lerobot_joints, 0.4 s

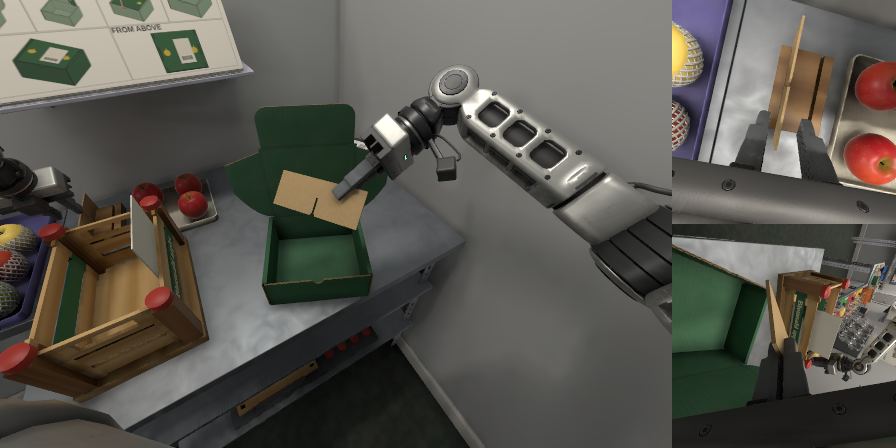R joints 72 11 -62 69 115 -87 -3, 434 78 242, -45 67 -59, -64 22 73, 2. L joints 99 88 -116 67 -94 51 26, 394 700 109, 31 29 -91, 68 -73 0, 28. Torso joints 474. Base. Head 13 46. Camera 119 18 498, 68 15 -72, 22 -98 0
{"right_j1.pos": 72.4, "right_j2.pos": 11.5, "right_j3.pos": -61.9, "right_j4.pos": 69.4, "right_j5.pos": 115.3, "right_j6.pos": -86.8, "right_j7.pos": -2.6, "right_grip.pos": 2, "left_j1.pos": 99.3, "left_j2.pos": 88.2, "left_j3.pos": -116.3, "left_j4.pos": 67.5, "left_j5.pos": -94.0, "left_j6.pos": 51.2, "left_j7.pos": 26.2, "left_grip.pos": 26, "t1.pos": 473.9, "forward.pos": 0.0, "left.pos": 0.0, "turn_left.pos": 0.0, "pan.pos": 12.6, "tilt.pos": 45.9}

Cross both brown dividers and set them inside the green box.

{"right_j1.pos": 72.3, "right_j2.pos": 11.5, "right_j3.pos": -61.9, "right_j4.pos": 69.5, "right_j5.pos": 115.3, "right_j6.pos": -86.7, "right_j7.pos": -2.4, "right_grip.pos": 0, "left_j1.pos": 92.2, "left_j2.pos": 84.4, "left_j3.pos": -119.5, "left_j4.pos": 63.3, "left_j5.pos": -88.1, "left_j6.pos": 42.4, "left_j7.pos": 25.7, "left_grip.pos": 26, "t1.pos": 474.0, "forward.pos": 0.0, "left.pos": 0.0, "turn_left.pos": 0.0, "pan.pos": 12.5, "tilt.pos": 45.9}
